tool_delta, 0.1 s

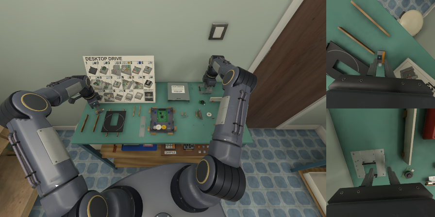R 305 685 656, 0 100 0, 0 0 -100, 39. L -411 685 487, -1 100 0, -57 0 82, 19. Base. Head -15 54. Camera 724, 0 82 58, 100 0 0

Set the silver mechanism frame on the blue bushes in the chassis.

R499500502 L500500500 B500500500
